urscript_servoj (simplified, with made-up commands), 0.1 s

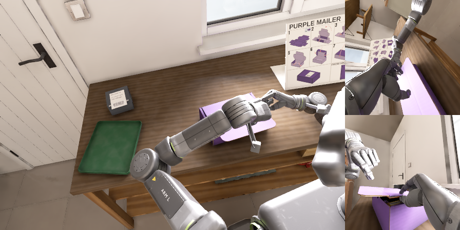R joints 21 34 -5 94 126 -59 -45, 489 -170 89, 4 92 -38, 62 28 74, 0, tips 10 44 123, 17 58 124, 7 45 63, -10 43 56, -22 42 51. L joints 81 20 -64 121 61 -76 -10, 414 -71 151, 47 -4 -88, 8 100 -1, 33, tips 15 -13 124, 15 -80 125, 6 -43 75, -10 -40 66, -21 -39 60. Torso joints 196. Base. Camera 37 274 770, 65 -12 -75, -33 -93 -14
right: servoj([0.3641, 0.5861, -0.0825, 1.6404, 2.2016, -1.0252, -0.7859])
right: rq_move(255)
right: set_thumb([0.010, 0.044, 0.123])
right: set_index([0.017, 0.058, 0.124])
right: set_middle([0.007, 0.045, 0.063])
right: set_ring([-0.010, 0.043, 0.056])
right: set_little([-0.022, 0.042, 0.051])
left: servoj([1.4090, 0.3433, -1.1159, 2.1101, 1.0673, -1.3318, -0.1751])
left: rq_move(167)
left: set_thumb([0.015, -0.013, 0.124])
left: set_index([0.015, -0.080, 0.125])
left: set_middle([0.006, -0.043, 0.075])
left: set_ring([-0.010, -0.040, 0.066])
left: set_little([-0.021, -0.039, 0.060])
set_torso([0.196])
set_base([0.000, 0.000, 0.0000])

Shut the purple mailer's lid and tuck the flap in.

right: servoj([0.3652, 0.5875, -0.0885, 1.6329, 2.1887, -1.0327, -0.7982])
right: rq_move(254)
right: set_thumb([0.017, 0.077, 0.104])
right: set_index([0.023, 0.025, 0.106])
right: set_ring([-0.010, 0.042, 0.056])
right: set_little([-0.021, 0.042, 0.051])
left: servoj([1.3789, 0.2564, -1.1875, 2.0929, 0.9568, -1.3261, -0.1185])
left: rq_move(166)
left: set_ring([-0.010, -0.040, 0.067])
left: set_little([-0.021, -0.039, 0.059])
set_base([0.000, 0.000, -0.0002])
